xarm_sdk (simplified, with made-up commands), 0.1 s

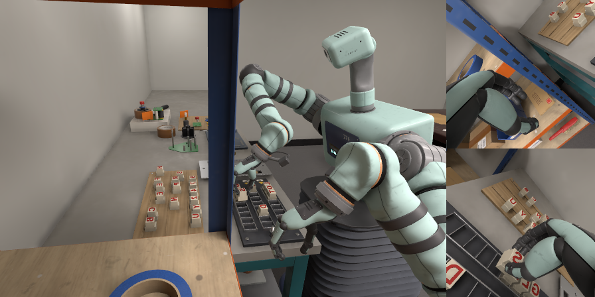R 474 42 66, 0 -1 -100, 100 -1 0, 19, tips 12 22 104, 18 53 105, 4 55 105. L 448 349 121, 0 0 -100, -100 0 0, 34, tips 13 -16 104, 18 -63 106, 4 -63 105. Base. Camera 637 689 470, -14 -92 -37, -99 15 2
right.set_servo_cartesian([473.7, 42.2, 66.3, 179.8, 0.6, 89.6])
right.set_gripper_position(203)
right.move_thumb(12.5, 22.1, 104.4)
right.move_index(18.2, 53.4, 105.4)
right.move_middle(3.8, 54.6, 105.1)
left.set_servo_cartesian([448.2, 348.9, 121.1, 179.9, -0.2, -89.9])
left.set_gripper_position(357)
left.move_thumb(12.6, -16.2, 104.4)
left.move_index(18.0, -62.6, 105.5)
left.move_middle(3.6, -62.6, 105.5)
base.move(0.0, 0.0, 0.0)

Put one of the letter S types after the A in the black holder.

right.set_servo_cartesian([473.8, 43.0, 51.2, 179.0, 1.4, 88.8])
right.set_gripper_position(44)
right.move_thumb(13.5, 32.1, 101.9)
right.move_index(17.1, 47.9, 103.9)
right.move_middle(3.8, 52.1, 104.1)
left.set_servo_cartesian([448.3, 349.2, 120.8, 179.9, -0.2, -89.9])
left.set_gripper_position(359)
left.move_thumb(12.7, -15.8, 104.5)
left.move_index(17.9, -62.3, 105.5)
left.move_middle(3.6, -62.7, 105.4)
